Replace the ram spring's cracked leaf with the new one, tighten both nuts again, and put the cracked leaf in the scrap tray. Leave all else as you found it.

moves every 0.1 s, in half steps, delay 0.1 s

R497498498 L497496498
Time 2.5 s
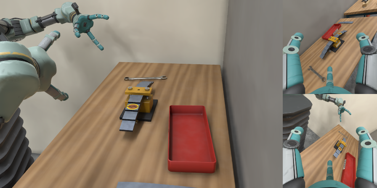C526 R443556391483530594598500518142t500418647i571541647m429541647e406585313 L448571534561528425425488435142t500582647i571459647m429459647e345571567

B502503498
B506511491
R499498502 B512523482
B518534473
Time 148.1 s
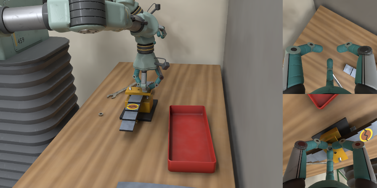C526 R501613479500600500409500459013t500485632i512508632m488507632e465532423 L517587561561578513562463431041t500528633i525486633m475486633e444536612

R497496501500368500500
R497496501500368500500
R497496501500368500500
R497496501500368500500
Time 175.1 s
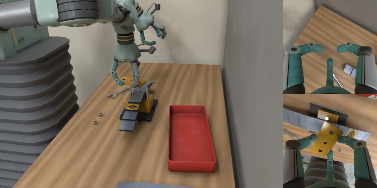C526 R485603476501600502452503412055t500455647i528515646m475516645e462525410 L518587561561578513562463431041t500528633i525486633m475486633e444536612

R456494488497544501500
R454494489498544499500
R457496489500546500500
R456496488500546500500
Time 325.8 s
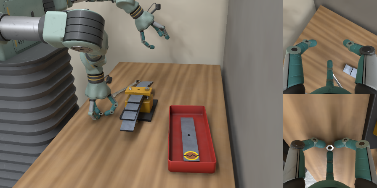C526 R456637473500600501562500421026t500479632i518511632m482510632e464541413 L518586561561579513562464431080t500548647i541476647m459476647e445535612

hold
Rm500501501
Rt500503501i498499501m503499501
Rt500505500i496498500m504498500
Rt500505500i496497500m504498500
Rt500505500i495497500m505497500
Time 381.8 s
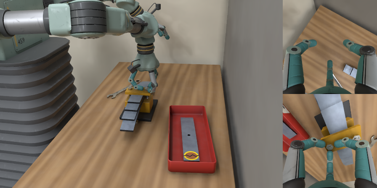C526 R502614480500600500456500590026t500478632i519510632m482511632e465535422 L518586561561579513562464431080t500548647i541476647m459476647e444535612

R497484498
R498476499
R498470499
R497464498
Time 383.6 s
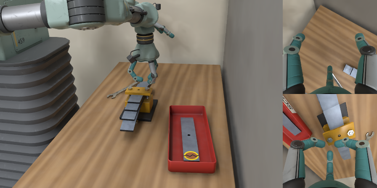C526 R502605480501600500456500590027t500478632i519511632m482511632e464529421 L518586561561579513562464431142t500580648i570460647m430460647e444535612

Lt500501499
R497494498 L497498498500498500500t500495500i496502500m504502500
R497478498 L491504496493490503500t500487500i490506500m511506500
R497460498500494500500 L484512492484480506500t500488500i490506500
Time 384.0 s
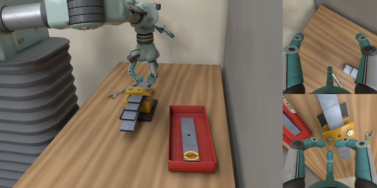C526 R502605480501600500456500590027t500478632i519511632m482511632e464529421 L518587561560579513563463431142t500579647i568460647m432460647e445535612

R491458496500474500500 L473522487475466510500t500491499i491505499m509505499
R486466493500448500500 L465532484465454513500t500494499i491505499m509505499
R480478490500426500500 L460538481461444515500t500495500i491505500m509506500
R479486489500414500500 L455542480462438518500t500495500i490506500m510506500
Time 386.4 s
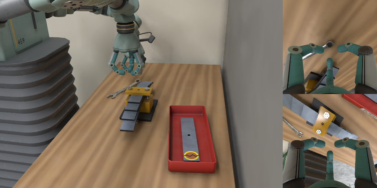C526 R486593471500600500480500402027t500478632i519511632m482511632e459513409 L489623549505600507560491580037t500529632i522487632m478487631e453552605

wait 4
L497498501
hold
hold
hold
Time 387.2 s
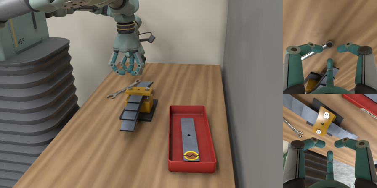C526 R486593471500600500480500402027t500478632i519511632m482511632e459513409 L489623549505600507560491580040t500528633i524486632m476486632e452552605

L498516499500502500500
L499536497500504500500
L499556497500506500500
L501560496500506500500
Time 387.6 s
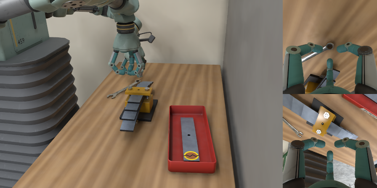C526 R486593471500600500480500402027t500478632i519511632m482511632e459513409 L489627549505600507561492579040t500528633i524486632m476486632e452553605

L499548497
L497528498
L498510499
hold
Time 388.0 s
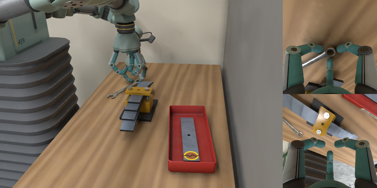C526 R486593471500600500480500402027t500478632i519511632m482511632e459513409 L490635549505600507563492578040t500528633i524486632m476486632e453557603

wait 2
L497498498
L497502498
L497504498
L498506499
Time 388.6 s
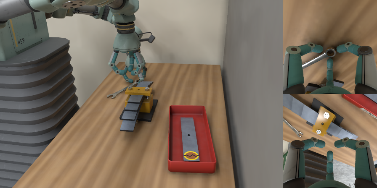C526 R486593471500600500480500402027t500478632i519511632m482511632e459513409 L490636549505600507563492578040t500528633i524486632m476486632e453558603

L498506499
L498496499
Li500500501m500500501
hold
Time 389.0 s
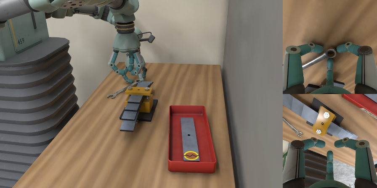C526 R486593471500600500480500402027t500478632i519511632m482511632e459513409 L490636548505600506563492577040t500528633i524486632m476486632e453558603

hold
hold
hold
L497502501t500498500i498501500m501501500
L497504501t500497499i496502499m504502499
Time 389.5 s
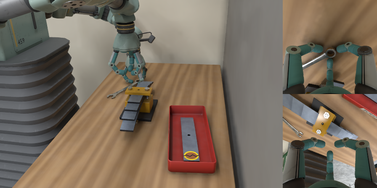C526 R486593471500600500480500402027t500478632i519511632m482511632e459513409 L490636549505600507563492577040t500528633i524486632m476486632e453558603

L497504501t500492497i490506495m510506495
Lt500487493i484510490m517510490
Lt500485492i482511487m519511487
Li486508491m515508491
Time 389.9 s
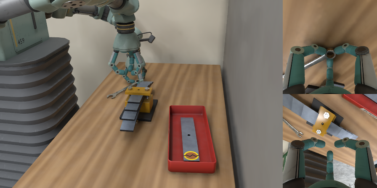C526 R486593471500600500480500402027t500478632i519511632m482511632e459513409 L490637549505600507563492577024t500521630i517491629m483491629e453558603

Lt500487493i485509490m516509490
hold
Lt500488493i484509490
Li484509489
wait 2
R501498498 L498490499
R503498499 L498478499
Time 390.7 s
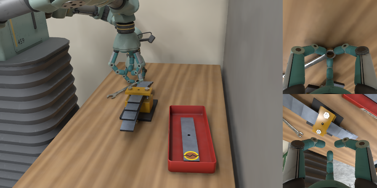C526 R486593471500600500480500402027t500478632i519511632m482511632e459513409 L490637549505600506563492577023t500520631i517490630m484490630e453558603

R507498500 L498462499
R508498498 L498448499
R510498499 L498434496
R511498498 L501422496500498500500m516510487
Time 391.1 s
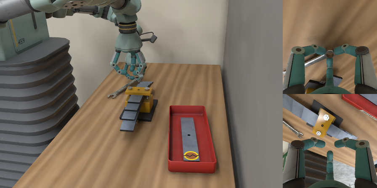C526 R488593472500600500480500402027t500478632i519511632m482511632e460514410 L490631549505600507563491577023t500520630i516490630m483490631e453556604

R512498500 L505408492500496500500
R513498499 L515400488500492500500
R514498500 L525394480500488500500
R513498499 L535396472500484500500
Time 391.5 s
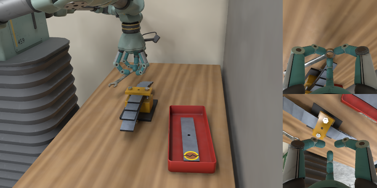C526 R490593472500600500480500402027t500478632i519511632m482511632e460514411 L492615548506600507560491579023t500520630i516490630m483490631e454550604

R512498500 L548412462500478500500
R512498500 L562432452500474500500
R512498500 L570460448499470502500
R513498499 L571480446500468500500
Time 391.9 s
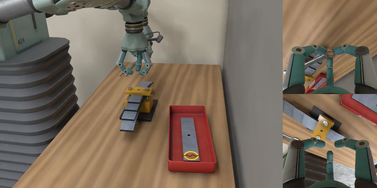C526 R493593472500600500480500402027t500478632i519511632m482511632e460515412 L501601541505600508549491587023t500520630i516490630m483490631e461544598

R511498498 L565496452500470500500
R510498499 L553504458500476500500t500489495m517510486
R506496499 L539512470500482500500
R503496499 L526518479501488498500
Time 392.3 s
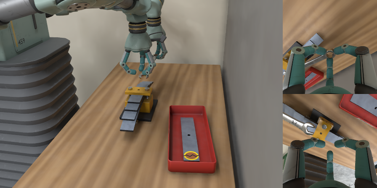C526 R496594472500600500480500402027t500478632i519511632m482511632e461515414 L513601533502600509533491594023t500520630i516490630m483490631e471544587

L516518487499492497500
L508514491
L503504495498498499500
hold
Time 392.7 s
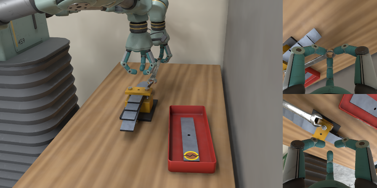C526 R496593472500600500480500402027t500478632i519511632m482511632e461515414 L516604531503600509528490595023t500520631i516490630m483490631e473546583

L497496498
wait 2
L497498498497502501500
L497502498497504501500
L496506499499508502500
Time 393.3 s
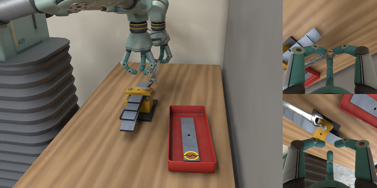C526 R496593472500600500480500402027t500478632i519511632m482511632e461515414 L516604531503600509529491595023t500520631i516490630m483490631e473547582

L496510499499510502500i485511487m517509485
L496514499499510502500
L497516498
L497514498
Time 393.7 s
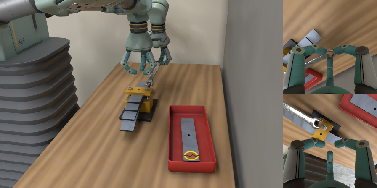C526 R496594472500600500480500402027t500478632i519511632m482511632e461515414 L516607531502600508534492594023t500520631i517490630m484490630e473548583

L497510498
hold
hold
L498496499
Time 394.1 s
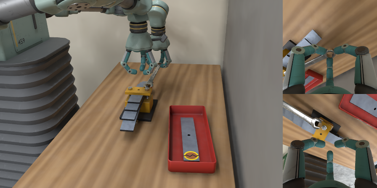C526 R496593472500600500480500402027t500478632i519511632m482511632e461515414 L516609531502600508535492593023t500520631i517490630m484490630e473549583

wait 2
L497496498
L493496496
L492496495500502500500
L493496493
L495498492
L497498493
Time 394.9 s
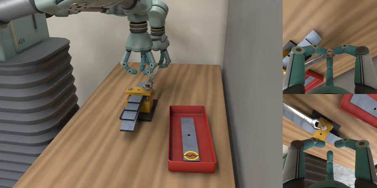C526 R496593472500600500480500402027t500478632i519511632m482511632e461515414 L515610530502600508535492593023t500520631i517490630m484490630e473549582

L497498493
L497496493
L497496491
L497496491
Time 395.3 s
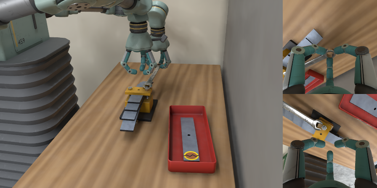C526 R496594472500600500480500402027t500478632i519511632m482511632e461515414 L515610529502600508535491593023t500520631i517490630m484490630e473550582

L497496491
L493496496498498499500
L489496498498494499500
L486496500500492500500
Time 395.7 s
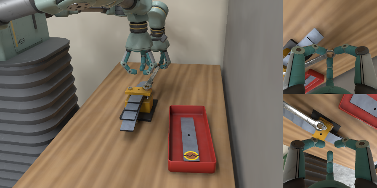C526 R496594472500600500480500402027t500478632i519511632m482511632e461515414 L515610528502600508535492593023t500520631i517490630m484490630e474550581

L484496499500490500500
L484496499500490500500
R497498498 L482496498498492499500
L482496498499492502500i484510486m516509487
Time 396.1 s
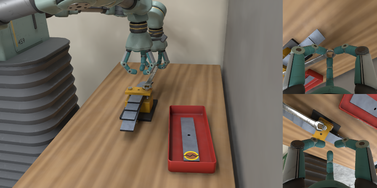C526 R496593472500600500480500402027t500478632i519511632m482511632e461515414 L513610529502600508530491595023t500520631i517490630m484490630e473550582

L482496498499492502500
L483496496499490502500
L483496496500490500500
L486496493500492500500
